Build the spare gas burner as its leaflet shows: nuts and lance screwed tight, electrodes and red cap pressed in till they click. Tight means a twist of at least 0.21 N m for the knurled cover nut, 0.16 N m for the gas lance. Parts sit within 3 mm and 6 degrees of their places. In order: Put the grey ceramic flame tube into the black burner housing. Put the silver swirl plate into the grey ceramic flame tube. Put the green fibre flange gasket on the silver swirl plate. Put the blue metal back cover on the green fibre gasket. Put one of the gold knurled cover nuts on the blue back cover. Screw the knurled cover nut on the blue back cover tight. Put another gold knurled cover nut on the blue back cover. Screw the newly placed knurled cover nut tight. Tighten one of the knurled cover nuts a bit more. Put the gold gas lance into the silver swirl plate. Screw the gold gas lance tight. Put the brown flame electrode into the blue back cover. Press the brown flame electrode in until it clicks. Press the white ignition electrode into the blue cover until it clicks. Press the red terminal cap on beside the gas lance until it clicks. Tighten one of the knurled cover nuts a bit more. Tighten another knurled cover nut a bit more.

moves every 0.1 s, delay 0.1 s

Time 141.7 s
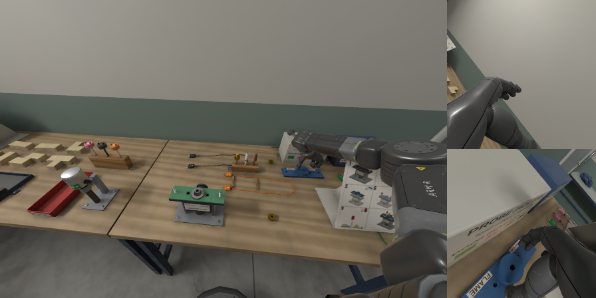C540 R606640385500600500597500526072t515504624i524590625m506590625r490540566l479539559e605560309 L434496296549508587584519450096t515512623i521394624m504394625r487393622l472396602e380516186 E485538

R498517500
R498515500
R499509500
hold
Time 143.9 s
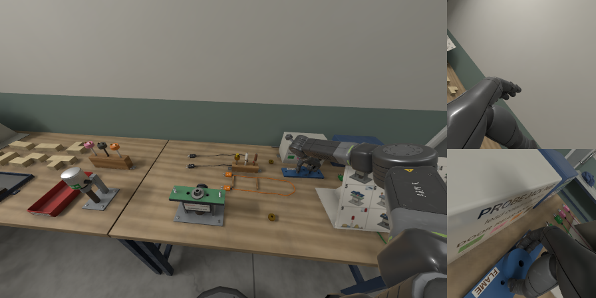C540 R605646385500600500597500526047t515516624i524577625m506578625r490540561l479540554e603563310 L434496296549508587584519450096t515512623i521394624m504394625r487393622l472396602e380516186 E485538

R500498500r500500497l500500498
R499491500500498500500
R498480500500496500500m500485496r500501497l500501498
R493467498501490500500
R486458494501485500500
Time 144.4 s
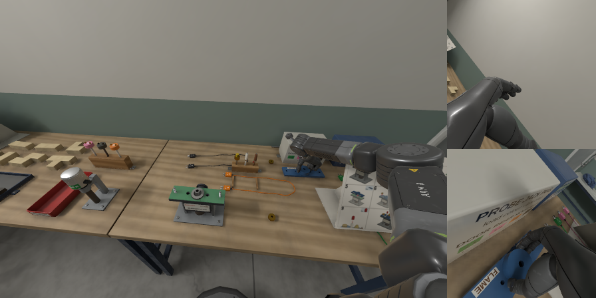C540 R605643385500600500596500528047t515516624i524577625m506578625r490540558l479540552e604562309 L434496296549508587584519450096t515512623i521394624m504394625r487393622l472396602e380516186 E485538

R479460491500482500500e519482482
R474468490500480500500r499501499l500501499e515486485
R471477489500480499500e512491487
R470481488500480500500e510493489
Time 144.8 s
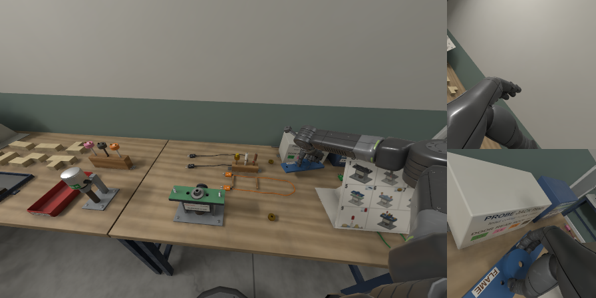C540 R598628382500600501586500551047t515516624i524577625m506578625r490541557l479541551e612555303 L434496296549508587584519450096t515512623i521394624m504394625r487393622l472396602e380516186 E485538

R469485488500480500500r500502499
R468488487500481500500
R467489487500480500500
R467488487499480500500
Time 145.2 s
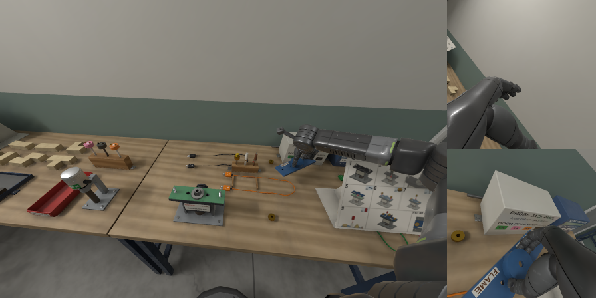C540 R585622377500600501568499573047t515516624i524577625m506578625r490543556l478542551e616553298 L434496296549508587584520450096t515512623i521394624m504394625r487393622l472396602e380516186 E485538

R467489487499480500500
R466489487500480500500
R467489487500481500500
R467488487500481501500
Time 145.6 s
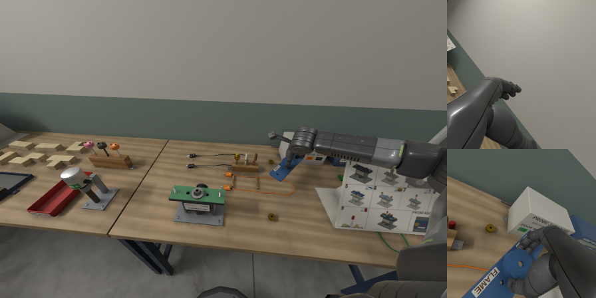C540 R572618371500600500544499590047t515516624i524577625m506578625r490543556l478542551e617552296 L434496296549508587584519450096t515512623i521394624m504394625r487393622l472396602e381516186 E485538

R468489487500480501500e500496498
R468489487500480500500e499495499
R467489487500480500500e497493502
R467490487499480500500e496495504
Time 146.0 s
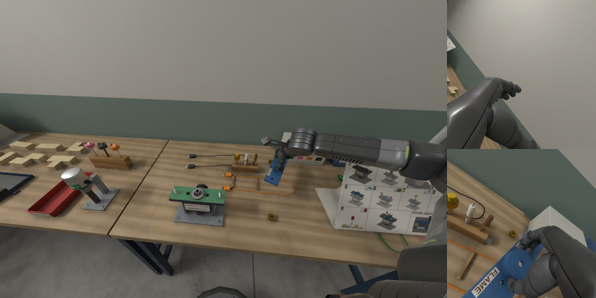C540 R556614365500600501513499599047t515516624i524577625m506578625r490543556l478542551e617551296 L434496296549508587584519450096t515512623i521394624m504394625r487393622l472396602e380516186 E485538

R467489488500481500500
R467490487500480500500
R467490487500480500500
R468489487500481500500
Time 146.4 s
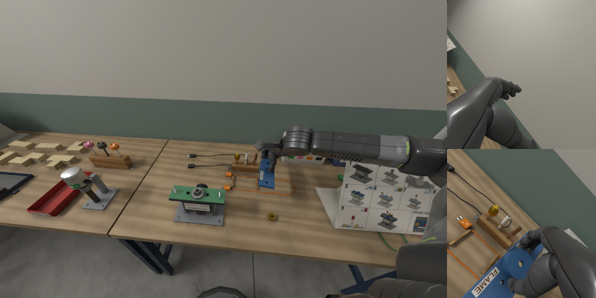C540 R544610360500600501488499599047t515516624i524577625m506578625r490543556l478542551e616549297 L434496296549508587584519450096t515512623i521394624m504394625r487393622l472396602e381516186 E485538

R468489487500481501500
R467489487499480501500
R468489488499480500500
R467489488500480500500e488489511
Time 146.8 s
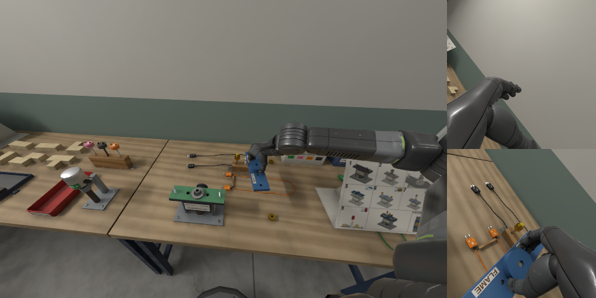C540 R531606354500600500460500592047t515516624i524577625m506578625r490543556l478542551e613548301 L434496296549508587584519450096t515512623i521394624m504394625r487393622l472396602e381516186 E485538

R467489488500480500500
R468489487500481500500
R468489487500481501500
R468490487500480500500
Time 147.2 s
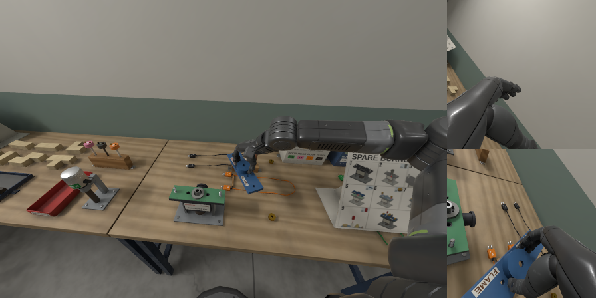C540 R516602348500600500433500574047t515516624i524577625m506578625r490543556l478542551e606543307 L434496296549508587584519450096t515512623i521394624m504394625r487393622l472396602e381516186 E485538

R468489487500480500500
R468489487500480500500
R468489487500481501500
R468490487499481500500e478493514
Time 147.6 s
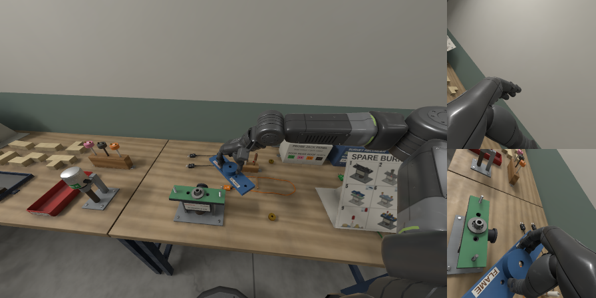C540 R504598343500600500416500555047t515516624i524577625m506578625r490543556l478542551e600542311 L434495296549508587584519450096t515512623i521394624m504394625r487393622l472396602e381516186 E485538

R469490488499481500500e475493514
R469491488500480500500e474496514
R471495488500480500500e476501513
R472497489500480501500e477503512
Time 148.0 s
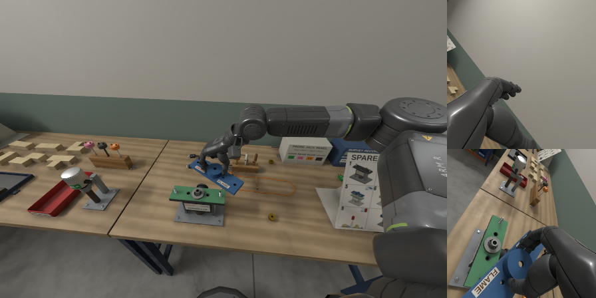C540 R489595337500600500403500525047t515516624i524577625m506578625r490543556l478542551e588540319 L434496296549508587584519450096t515512623i521394624m504394625r487393622l472396602e381516186 E485538

R475501490500481501500
R477505490500481500500
R481513492500481500500
R486519494500482501500
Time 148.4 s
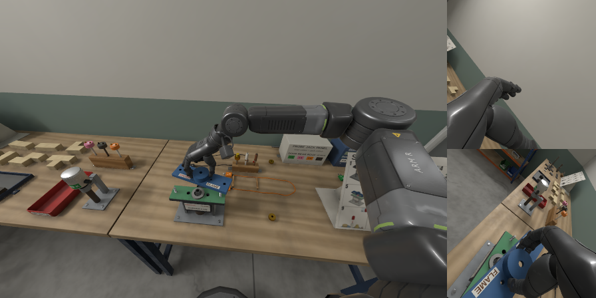C540 R479597333500600500400500497047t515516624i524577625m506578625r490543556l478542551e578544324 L434496296549508587584519450096t515512623i521394624m504394625r487393622l472396602e381516186 E485538

R493521497500486500500
R498517499500491500500
R501509500t501529493
R501502499500498501500
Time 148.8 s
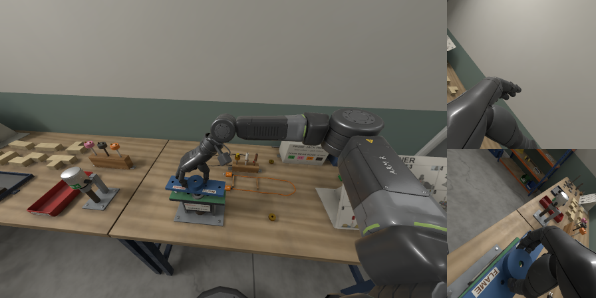C540 R476605331500600500402500479047t515516624i524577625m506578625r490543556l478542551e574551325 L434496296549508587584519450096t515512623i521394624m504394625r487393622l472396602e381516186 E485538

hold
R501498500500500500500
hold
R501500500
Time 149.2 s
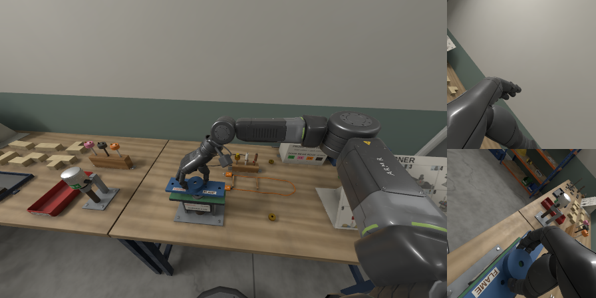C540 R476606332500600500402500479047t515516624i524577625m506578625r490543556l478542551e574551325 L434496296549508587584519450096t515512623i521394624m504394625r487393622l472396602e381516186 E485538

R501501500501500499500
R502502499501499499500
R502502499
R502504499
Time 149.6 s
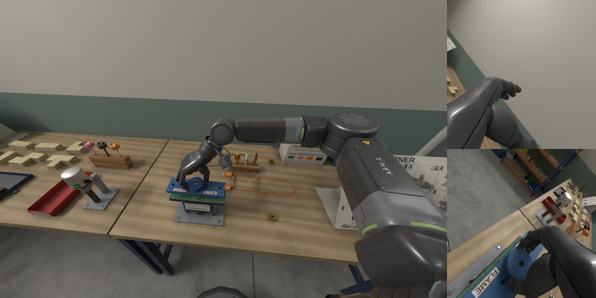C540 R476607331501600501402501478047t515516624i524577625m506578625r490543556l478542551e574551325 L434496296549508587584519450096t515512623i521394624m504394625r487393622l472396602e381516186 E485538

R502504500
R501504500e500500500
R501504500e499497500
R501503500e500500500
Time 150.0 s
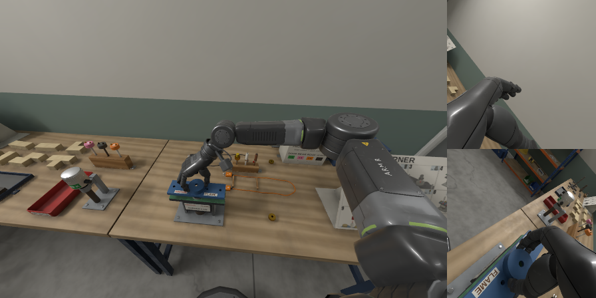C540 R476609331501600500403501478046t515516624i524577625m506578625r490543556l478542551e574552325 L434496296549508587584519450096t515512623i521394624m504394625r487393622l472396602e381516186 E485538

R501503500e500501500
R501504500e500503500
R501503500
R501504500
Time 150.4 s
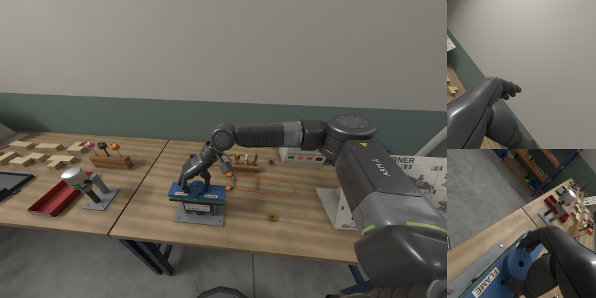C539 R476612331501600500403501478046t515516624i524577625m506578625r490543556l478542551e574553326 L434496296549508587584519450096t515512623i521394624m504394625r487393622l472396602e381516186 E485538

R501504500
R500504500
R500504500
R501504500
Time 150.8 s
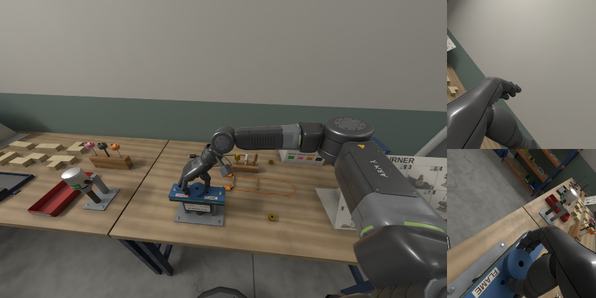C539 R476615331501600500403501478046t515516624i524577625m506578625r490543556l478542551e574555326 L433496296549508587584519450096t515512623i521394624m504394625r487393622l472396602e381516186 E485538

R501504500
R501504500
R501506500
hold
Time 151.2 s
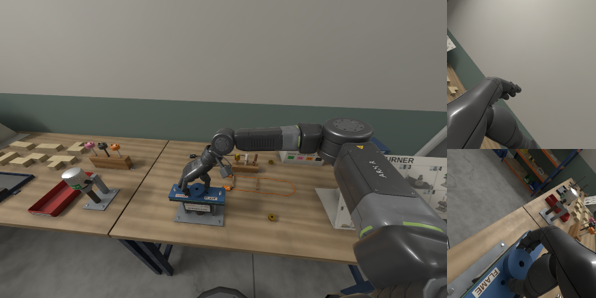C539 R476615332500600501402500478046t514516624i524577625m506578625r490543556l478542551e574555326 L433496296549508587584519450096t515512623i521394624m504394625r487393622l472396602e381516186 E485538

hold
R502503500t502525494i498488498m501487497
R502502500500499499500t501511499i499495500m500495499
Rt500499500i500501500m499500500
Rt500499500m500501500
Rt500499500i500502500m500502500
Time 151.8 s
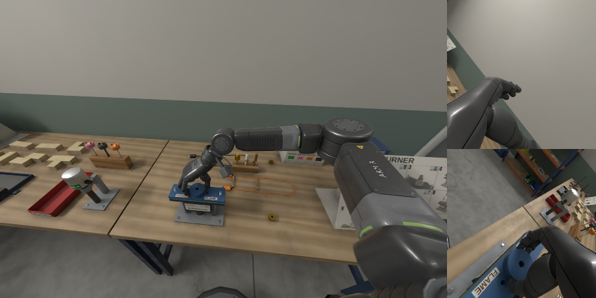C539 R476615331501600501403501477049t515514625i524578625m505579625r490543556l478542551e574555326 L433496296549508587584519450096t515512623i521394624m504394625r487393622l472396602e381516186 E485538

Rt500498500i500502500m500502500
Rt500495500i500504500m500504500
Ri500506500m500506500r500499502l500499501
Rt500497500i500506500m501506500r500498506l501498505
Rt501500500i500506500m501505500r500498504l500498504
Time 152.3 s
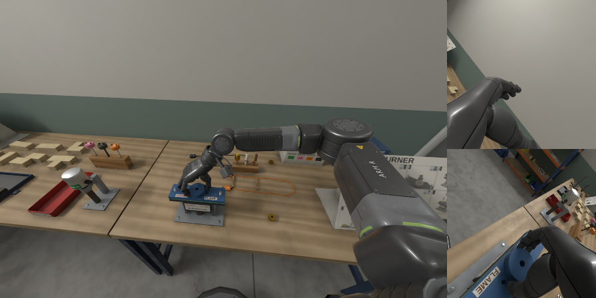C539 R476615331501600501403501477057t515510625i524581625m506583625r490543556l478542551e574555326 L433496296549508587584519450096t515512623i521394624m504394625r487393622l472396602e381516186 E485538

Rr500498507l501499506
Rt500501500l500499504
R501500500t500501500r500499505l501499504
R501495500i500500501m500500501r500500502l500500502
